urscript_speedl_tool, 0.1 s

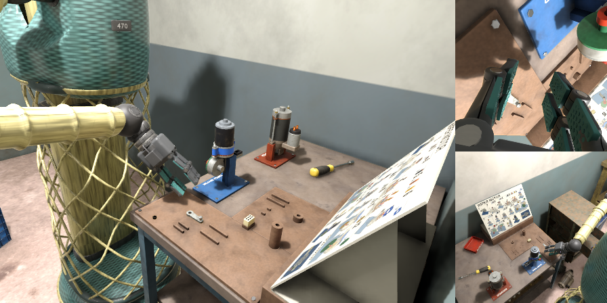R -89 429 677, 70 70 -14, 71 -70 3, 44. Base. Camera 490, 3 43 90, 100 -6 0

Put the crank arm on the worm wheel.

speedl(in_tool([-0.058, 0.005, 0.013, 0.67, 0.45, -0.71]), a=5)
rq_move(156)
set_base([0.000, 0.000, 0.00])
